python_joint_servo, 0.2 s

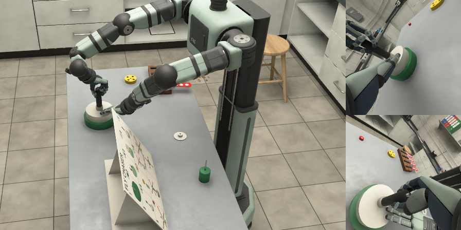R joints 88 -2 -5 32 -69 -96 -128, 497 -181 149, -1 1 -100, -95 -32 1, 18, tips 12 20 104, 20 52 106, 5 50 105, -8 34 54. L joints 86 3 44 88 6 17 -73, 444 -82 49, 3 -4 -100, -48 87 -5, 25, tips 47 -87 62, 23 -120 81, 4 -129 85, -15 -122 82. Torso joints 810. Base. Camera 940 1390 1292, -36 -70 -61, -90 43 4
right.servo_j([1.539, -0.036, -0.088, 0.557, -1.200, -1.674, -2.234])
right.gripper.move(0.018)
right.move_thumb(0.012, 0.020, 0.104)
right.move_index(0.020, 0.052, 0.106)
right.move_middle(0.005, 0.050, 0.105)
right.move_ring(-0.008, 0.034, 0.054)
left.servo_j([1.497, 0.057, 0.764, 1.528, 0.099, 0.304, -1.274])
left.gripper.move(0.025)
left.move_thumb(0.047, -0.087, 0.062)
left.move_index(0.023, -0.120, 0.081)
left.move_middle(0.004, -0.129, 0.085)
left.move_ring(-0.015, -0.122, 0.082)
torso.move(0.810)
base.move(0.000, 0.000, 0.000)

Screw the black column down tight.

right.servo_j([1.550, 0.009, -0.011, 0.584, -1.076, -1.660, -2.207])
right.gripper.move(0.003)
right.move_thumb(0.013, 0.029, 0.103)
right.move_index(0.019, 0.046, 0.104)
right.move_middle(0.005, 0.046, 0.103)
right.move_ring(-0.008, 0.034, 0.052)
left.servo_j([1.494, 0.038, 0.764, 1.501, 0.150, 0.273, -1.248])
left.gripper.move(0.010)
left.move_middle(0.003, -0.111, 0.100)
left.move_ring(-0.015, -0.121, 0.082)
